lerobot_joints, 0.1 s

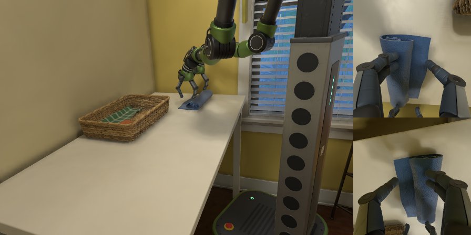R joints 5 10 79 16 -53 153, 586 -244 851, -3 -1 -100, -96 -28 3, 56, tips 0 -37 145, 12 36 147, -12 36 146. L joints -37 17 69 -33 -65 -118, 531 -55 850, -3 -1 -100, 96 28 -4, 56, tips 0 37 145, 12 -36 146, -12 -36 146. Torso joints 746. Base. Camera -321 984 1220, 63 -69 -35, -75 -65 -7
{"right_j1.pos": 5.1, "right_j2.pos": 9.9, "right_j3.pos": 78.7, "right_j4.pos": 16.0, "right_j5.pos": -53.3, "right_j6.pos": 153.2, "right_grip.pos": 44, "right_thumb_x.pos": 0.0, "right_thumb_y.pos": -36.9, "right_thumb_z.pos": 145.2, "right_index_x.pos": 11.5, "right_index_y.pos": 35.7, "right_index_z.pos": 146.6, "right_middle_x.pos": -11.5, "right_middle_y.pos": 35.9, "right_middle_z.pos": 146.1, "left_j1.pos": -37.0, "left_j2.pos": 17.0, "left_j3.pos": 68.8, "left_j4.pos": -33.0, "left_j5.pos": -64.5, "left_j6.pos": -118.0, "left_grip.pos": 44, "left_thumb_x.pos": 0.0, "left_thumb_y.pos": 36.7, "left_thumb_z.pos": 145.3, "left_index_x.pos": 11.5, "left_index_y.pos": -36.4, "left_index_z.pos": 146.4, "left_middle_x.pos": -11.5, "left_middle_y.pos": -35.6, "left_middle_z.pos": 146.4, "t1.pos": 745.6, "forward.pos": 0.0, "left.pos": 0.0, "turn_left.pos": 0.0}

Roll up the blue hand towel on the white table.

{"right_j1.pos": 11.1, "right_j2.pos": -4.5, "right_j3.pos": 93.6, "right_j4.pos": 34.1, "right_j5.pos": -42.0, "right_j6.pos": 137.0, "right_grip.pos": 44, "right_thumb_x.pos": 0.0, "right_thumb_y.pos": -37.2, "right_thumb_z.pos": 145.4, "right_index_x.pos": 11.5, "right_index_y.pos": 36.1, "right_index_z.pos": 146.8, "right_middle_x.pos": -11.5, "right_middle_y.pos": 36.2, "right_middle_z.pos": 146.3, "left_j1.pos": -48.2, "left_j2.pos": 8.1, "left_j3.pos": 79.1, "left_j4.pos": -53.1, "left_j5.pos": -67.3, "left_j6.pos": -102.9, "left_grip.pos": 44, "left_thumb_x.pos": 0.0, "left_thumb_y.pos": 37.4, "left_thumb_z.pos": 145.2, "left_index_x.pos": 11.5, "left_index_y.pos": -36.2, "left_index_z.pos": 146.4, "left_middle_x.pos": -11.5, "left_middle_y.pos": -36.3, "left_middle_z.pos": 146.1, "t1.pos": 745.6, "forward.pos": 0.0, "left.pos": 0.0, "turn_left.pos": 0.0}
